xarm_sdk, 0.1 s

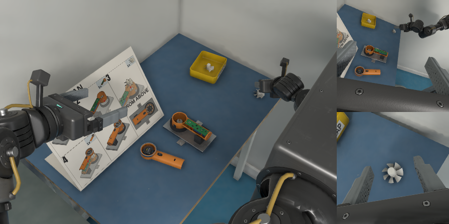R 342 -520 78, 49 -55 -68, -75 -66 0, 64. L 494 155 480, -7 -92 -38, -99 0 17, 110. Camera 94 457 1030, 38 -51 -77, -80 -60 0
right.set_servo_cartesian([342.3, -520.4, 77.9, -179.7, -47.4, -48.6])
right.set_gripper_position(496)
left.set_servo_cartesian([494.3, 155.2, 480.0, 156.5, -65.2, -68.7])
left.set_gripper_position(850)

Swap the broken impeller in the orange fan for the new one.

right.set_servo_cartesian([343.1, -520.7, 76.3, -180.1, -47.4, -48.3])
left.set_servo_cartesian([494.3, 155.2, 479.7, 156.5, -65.3, -68.8])
